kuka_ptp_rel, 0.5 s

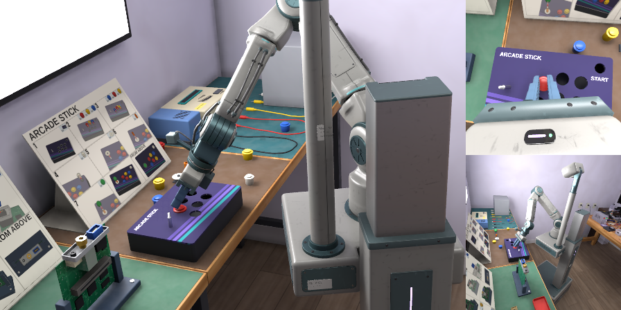R joints -24 45 64 132 -113 37 -84, 178 473 82, 14 53 -84, 97 -24 1, 15. Torso joints 495. Base. Camera -1238 284 867, 90 3 -43, -1 -100 -9

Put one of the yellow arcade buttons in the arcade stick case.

PTP_REL {A1 4.03, A2 0.81, A3 -3.17, A4 -10.19, A5 7.00, A6 -3.13, A7 -9.70}
GRIP(51.5)
